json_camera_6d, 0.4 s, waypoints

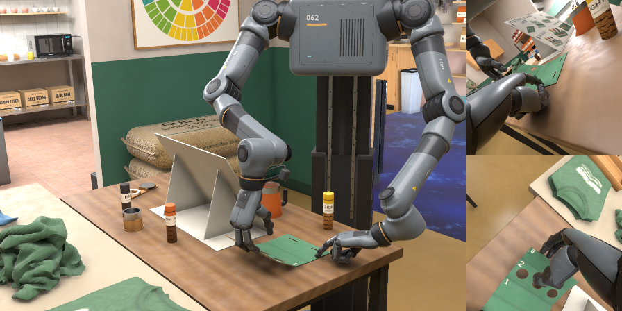R 70 209 1353, 40 76 52, -67 63 -40, 44, tips 17 17 124, 26 77 125, 6 77 124, -13 40 67. L 283 294 1427, -29 89 35, 91 37 -19, 0, tips 35 -77 95, 30 -110 121, 6 -40 65, -13 -37 59. Base. Camera 1459, -3 -96 -26
{"right": {"position": [0.070, 0.209, 1.353], "rotation": [0.629, 0.187, -0.755, -0.667, 0.628, -0.400], "gripper": 0.044, "thumb": [0.017, 0.017, 0.124], "index": [0.026, 0.077, 0.125], "middle": [0.006, 0.077, 0.124], "ring": [-0.013, 0.040, 0.067]}, "left": {"position": [0.283, 0.294, 1.427], "rotation": [0.299, -0.261, 0.918, 0.910, 0.367, -0.193], "gripper": 0.000, "thumb": [0.035, -0.077, 0.095], "index": [0.030, -0.110, 0.121], "middle": [0.006, -0.040, 0.065], "ring": [-0.013, -0.037, 0.059]}, "base": [0.000, 0.000, 0.000]}

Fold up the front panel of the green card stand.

{"right": {"position": [0.086, 0.197, 1.360], "rotation": [0.630, 0.186, -0.754, -0.657, 0.646, -0.389], "gripper": 0.038, "thumb": [0.016, 0.017, 0.124], "index": [0.026, 0.077, 0.125], "middle": [0.006, 0.067, 0.123], "ring": [-0.013, 0.040, 0.066]}, "left": {"position": [0.288, 0.311, 1.428], "rotation": [0.283, -0.259, 0.924, 0.933, 0.297, -0.202], "gripper": 0.000, "thumb": [0.035, -0.077, 0.094], "index": [0.027, -0.082, 0.126], "middle": [0.006, -0.040, 0.066], "ring": [-0.013, -0.037, 0.059]}, "base": [0.000, 0.000, 0.000]}
